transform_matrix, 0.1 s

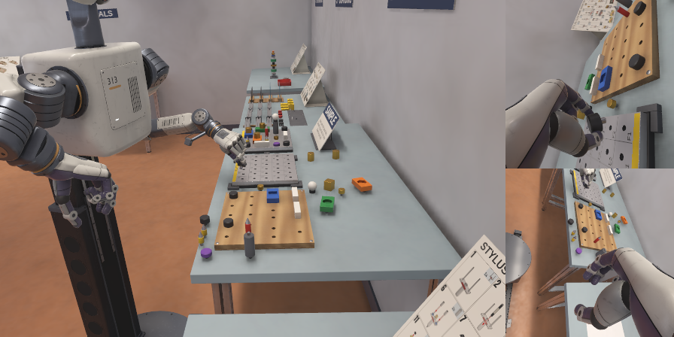R 295 -382 255, 0 1 -100, 26 97 0, 39, tips 15 20 124, 24 74 126, 6 74 125, -10 40 66, -22 39 59. L 322 335 70, 52 12 -84, -68 66 -33, 13, tips 15 -28 124, 15 -66 125, 6 -45 63, -10 -43 56, -22 -42 51. Base. Camera 792 -872 589, -31 87 -39, 95 31 -5
right matrix: -0.967 0.256 -0.002 0.295 0.256 0.967 0.005 -0.382 0.003 0.005 -1.000 0.255; gripper: 0.039; thumb: 0.015 0.020 0.124; index: 0.024 0.074 0.126; middle: 0.006 0.074 0.125; ring: -0.010 0.040 0.066; little: -0.022 0.039 0.059
left matrix: -0.518 -0.676 0.525 0.322 -0.741 0.661 0.119 0.335 -0.427 -0.327 -0.843 0.070; gripper: 0.013; thumb: 0.015 -0.028 0.124; index: 0.015 -0.066 0.125; middle: 0.006 -0.045 0.063; ring: -0.010 -0.043 0.056; little: -0.022 -0.042 0.051
base: 0.000 0.000 0.000

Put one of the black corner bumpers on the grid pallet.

right matrix: -0.967 0.256 -0.002 0.295 0.256 0.967 0.005 -0.381 0.003 0.004 -1.000 0.254; thumb: 0.015 0.019 0.124; index: 0.023 0.074 0.126; middle: 0.007 0.074 0.125; little: -0.021 0.040 0.059
left matrix: -0.532 -0.616 0.581 0.321 -0.635 0.744 0.207 0.332 -0.560 -0.259 -0.787 0.069; gripper: 0.000; thumb: 0.017 -0.049 0.117; index: 0.018 -0.044 0.117; ring: -0.010 -0.044 0.055; little: -0.021 -0.041 0.051
